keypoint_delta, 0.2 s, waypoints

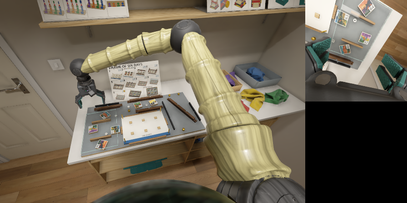R -351 553 553, -6 100 -2, -93 -6 -36, 112. Base. Head -24 44. Camera 1651, 0 70 72, 100 0 0

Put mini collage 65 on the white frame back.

R553523566507500504498501502 B500500500 E501500
